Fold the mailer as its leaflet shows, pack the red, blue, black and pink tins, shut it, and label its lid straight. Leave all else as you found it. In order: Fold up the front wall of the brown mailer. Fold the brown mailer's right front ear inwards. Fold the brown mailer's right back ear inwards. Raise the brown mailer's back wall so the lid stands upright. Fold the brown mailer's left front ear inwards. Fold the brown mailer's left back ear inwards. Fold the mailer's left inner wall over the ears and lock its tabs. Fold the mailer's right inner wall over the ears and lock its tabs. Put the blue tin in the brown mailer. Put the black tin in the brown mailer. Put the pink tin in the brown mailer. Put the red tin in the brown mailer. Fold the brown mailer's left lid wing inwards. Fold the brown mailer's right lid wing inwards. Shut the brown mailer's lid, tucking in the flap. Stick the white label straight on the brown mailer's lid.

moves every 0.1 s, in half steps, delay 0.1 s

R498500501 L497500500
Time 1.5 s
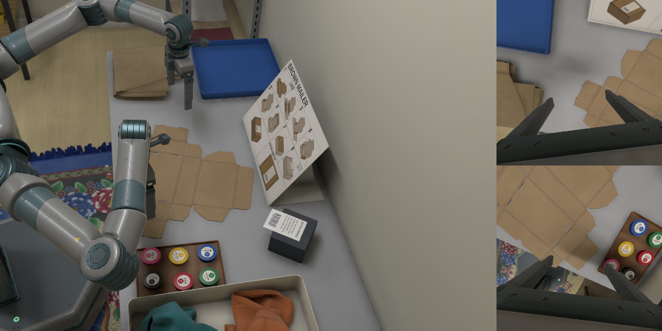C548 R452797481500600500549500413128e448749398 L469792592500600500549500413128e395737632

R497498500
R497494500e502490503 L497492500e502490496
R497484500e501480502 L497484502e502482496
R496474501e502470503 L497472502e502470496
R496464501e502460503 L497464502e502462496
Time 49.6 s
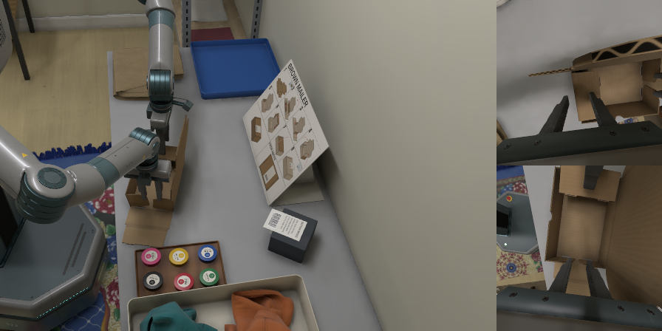C548 R457812495502599511600499491036e415717419 L460808546500600500492500400052e445708622

R492538493 L500526490
L499538488
L498546491500500500494
L499552496
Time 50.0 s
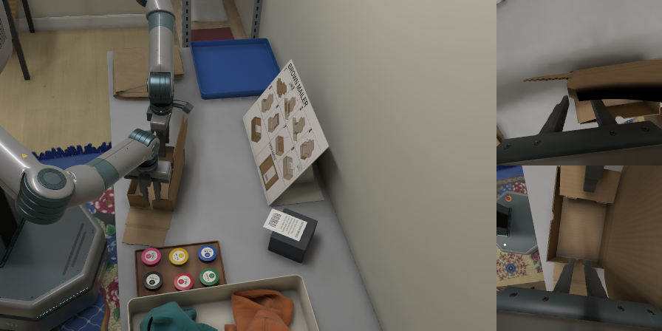C548 R457813495503599511600498491026e415717419 L460811545500600500492500400052e445710621

L500552500500500500490
L501548504
L500544507500502500493
L500532510
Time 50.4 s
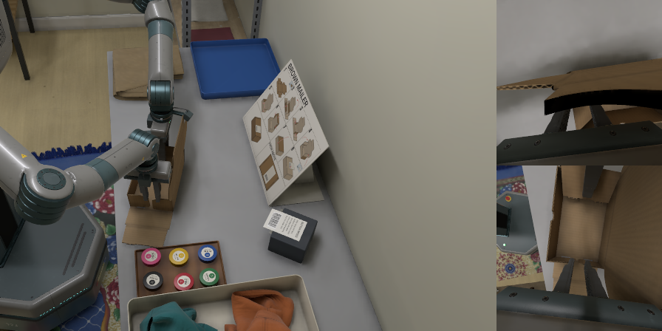C548 R457813495503599512600498491026e415717419 L460818544500600500492500400040e444715619

L501524512500500500493e498502504
L501514512
R490524497499500506475 L501510514502500499481
R487492510511510504500
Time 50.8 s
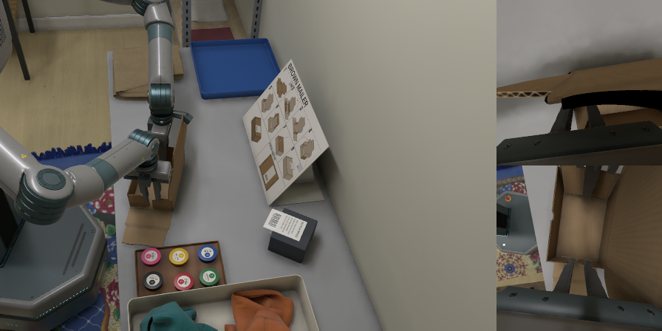C548 R457813495503599512600498491026e415717419 L460821545500600499491499400027e444717620

R482458526526522501500e472488459
R484438559542536489500e457496445
R482436586549546479500
R477458609554554472500
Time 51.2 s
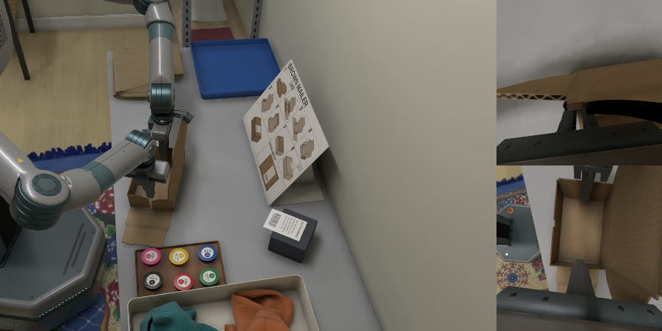C548 R456809498505598521598499482000e411717414 L461822547500600500491500400012e444716620

R477474624556558468500
R478484631558560467500
R478488635558560467500
R482490633558560467500
